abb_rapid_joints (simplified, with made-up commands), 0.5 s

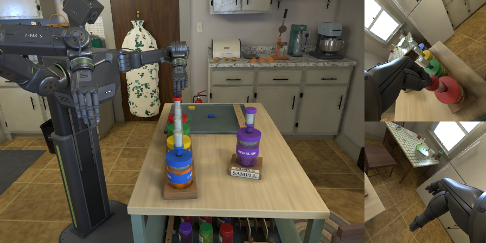R joints 157 54 -141 117 87 -81 88, 478 -308 1184, 0 0 -100, 79 -62 0, 81, tips 13 -10 103, 18 89 104, 3 90 105, -11 90 102, -24 88 86. L joints 91 69 -76 126 98 -65 2, 425 175 1099, 0 0 -100, -55 83 0, 0, tips 12 -36 104, 19 -40 105, 5 -40 105, -8 -34 52, -17 -33 47. Torso joints 745. Base. Camera 1060 -750 1447, -51 77 -39, 84 54 -2
T_ROB_R: MoveAbsJ [156.7,53.8,-140.8,117.2,86.7,-80.8,88.2], v10, fine, tool0;
T_ROB_R: g_MoveTo 80.6;
T_ROB_R: Set_thumb [12.5,-10.4,103.3];
T_ROB_R: Set_index [17.7,89.0,104.3];
T_ROB_R: Set_middle [3.3,89.6,105.3];
T_ROB_R: Set_ring [-10.5,89.9,102.2];
T_ROB_R: Set_little [-23.7,87.9,85.8];
T_ROB_L: MoveAbsJ [90.9,69.3,-76.4,126.2,97.8,-64.6,1.6], v10, fine, tool0;
T_ROB_L: g_MoveTo 0.0;
T_ROB_L: Set_thumb [12.1,-35.7,104.3];
T_ROB_L: Set_index [19.3,-40.2,104.8];
T_ROB_L: Set_middle [4.7,-40.2,104.7];
T_ROB_L: Set_ring [-7.9,-33.6,51.8];
T_ROB_L: Set_little [-17.2,-32.8,46.9];
Set_torso [744.7];
Set_base [0.0,0.0,0.0];

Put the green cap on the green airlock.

T_ROB_R: MoveAbsJ [156.9,54.0,-140.8,117.5,86.7,-81.0,88.3], v10, fine, tool0;
T_ROB_L: MoveAbsJ [91.0,69.5,-76.1,126.4,98.1,-64.5,1.6], v10, fine, tool0;
T_ROB_L: Set_thumb [13.5,-44.0,100.7];
T_ROB_L: Set_index [18.8,-37.0,103.4];
T_ROB_L: Set_middle [4.8,-37.2,102.7];
T_ROB_L: Set_ring [-8.8,-34.4,48.0];
T_ROB_L: Set_little [-17.4,-33.3,43.7];
